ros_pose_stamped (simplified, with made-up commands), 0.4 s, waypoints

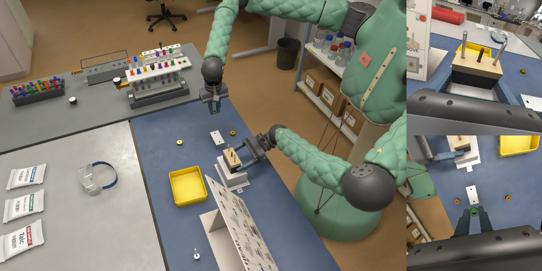R 781 -105 1020, 0 0 -100, 100 8 0, 20. L 754 84 894, 93 7 -36, 8 -100 0, 87. Camera 1017 800 1863, -13 -67 -73, -96 26 -6
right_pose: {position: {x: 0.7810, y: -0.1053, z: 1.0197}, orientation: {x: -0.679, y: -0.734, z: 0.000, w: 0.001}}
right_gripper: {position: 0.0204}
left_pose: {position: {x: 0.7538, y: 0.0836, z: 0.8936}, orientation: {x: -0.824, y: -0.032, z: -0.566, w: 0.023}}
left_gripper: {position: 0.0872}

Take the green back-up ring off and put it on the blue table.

right_pose: {position: {x: 0.7864, y: -0.1808, z: 0.9542}, orientation: {x: -0.679, y: -0.734, z: 0.001, w: 0.000}}
right_gripper: {position: 0.0169}
left_pose: {position: {x: 0.7537, y: 0.0823, z: 0.8933}, orientation: {x: -0.823, y: -0.030, z: -0.566, w: 0.022}}
left_gripper: {position: 0.0780}
